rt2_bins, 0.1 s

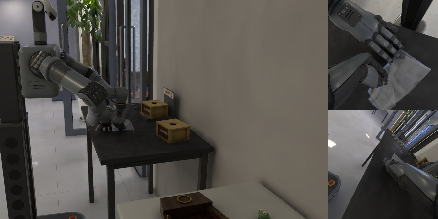R 350 6 804, 8 4 -100, 10 99 5, 29, tips 58 103 74, 33 143 96, 6 154 99, -22 144 97. L 450 108 844, 22 58 -79, 29 73 62, 0, tips 15 -38 124, 24 -50 125, 6 -51 125, -13 -48 121. Base. Camera 241 -1732 1460, 24 93 -26, 97 -25 2

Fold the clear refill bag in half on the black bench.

0 128 128 128 128 128 128 181 128 128 128 128 128 128 128 127 129 128 128 128 130 128 128 128 128 129 255 128 128 128 128 128 128 128 128 128 128 128 128 128 128 128
